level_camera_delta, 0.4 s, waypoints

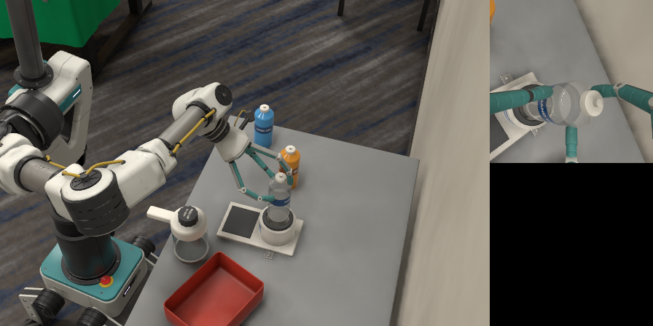R 90 1123 940, 67 72 -15, 17 -35 -92, 53, tips 0 -33 198, 28 17 199, -29 17 199. Camera 1324, 1 74 67, 100 -1 0

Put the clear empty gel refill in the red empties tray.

R432478383499535500485t500511498i483490495m516492496
